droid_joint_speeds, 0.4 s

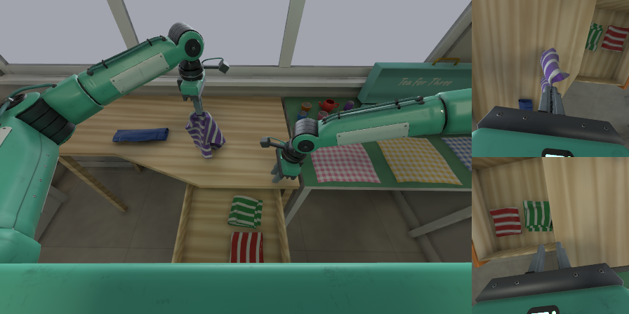R joints 99 41 -123 118 86 -50 -15, 482 -139 831, 1 23 -97, 100 -1 1, 23. L joints 82 28 -73 87 82 -102 -37, 645 122 990, 0 0 -100, -100 9 0, 3. Torso joints 610. Base. Head 0 52. Camera 131 -1 1394, 61 0 -79, 0 -100 0

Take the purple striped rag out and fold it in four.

[0.00, 0.00, 0.00, 0.00, 0.00, 0.00, 0.00, 0.79, 0.00, 0.00, 0.00, 0.00, 0.00, 0.00, 0.00, 0.99, 0.000, 0.000, 0.000, 0.000, 0.00, 0.00]
